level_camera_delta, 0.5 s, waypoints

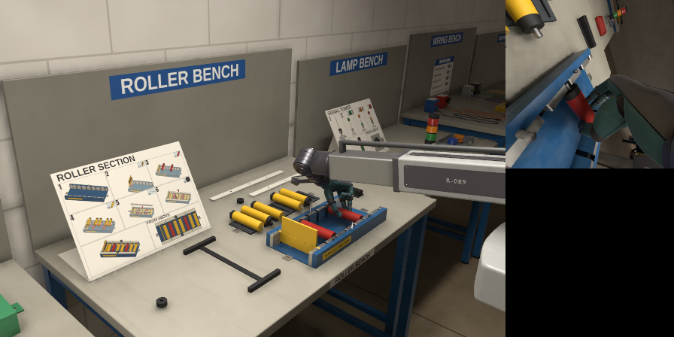R 307 657 1343, 35 88 -31, 67 -1 74, 34, tips 15 22 122, 24 72 123, 6 70 123, -7 29 65, -17 31 57. Base. Camera 704, 0 35 94, 100 -1 0

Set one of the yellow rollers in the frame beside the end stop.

R499486500500500500503t500498500i500502500m500503500r499501511l500501509 B500500500
